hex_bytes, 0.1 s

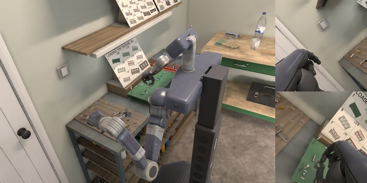R 16 838 1289, 0 100 0, -81 0 59, 9, tips 18 30 107, 18 62 108, 6 46 63, -10 43 55, -22 42 51. L -259 727 777, -32 88 36, 58 48 -65, 51, tips 15 -2 124, 14 -92 125, 6 -44 74, -10 -40 66, -21 -39 59. Base. Camera 1038, -4 57 82, 100 7 0

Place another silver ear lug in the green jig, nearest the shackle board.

7DB8069198058057E7FFF800800800800800800800800800800800800800800800800800800800800800778800800800800800800800800800800800800800800800800800800
